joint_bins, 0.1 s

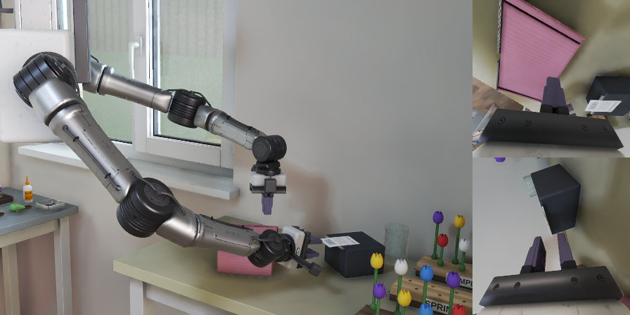R joints 39 30 -59 57 8 14 -43, 694 -219 1023, 83 52 -19, -21 -3 -98, 24. L joints 72 -3 -92 49 80 -76 -39, 603 -63 1078, -2 -5 -100, 100 -3 -2, 0. Torso joints 586. Base. Camera 268 -1652 1573, 15 97 -21, 99 -15 2

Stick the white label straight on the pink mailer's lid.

130 126 127 121 127 136 128 65 128 128 128 128 128 128 128 0 128 128 128 128
